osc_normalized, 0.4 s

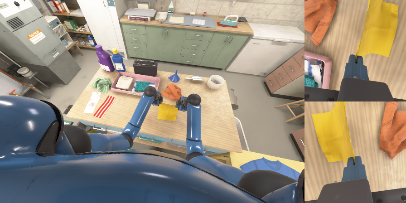R 519 -97 157, 30 24 -92, 95 -2 30, 2. L 524 47 154, 30 -25 -92, -95 1 -31, 2. Base. Camera 97 15 850, 52 11 -85, 21 -98 0

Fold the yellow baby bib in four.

[0.136, -0.002, -0.144, 0.001, 0.124, 0.002, 0.99, 0.137, 0.001, -0.143, 0.000, 0.117, -0.001, 1.00, 0.000, 0.000, 0.000]
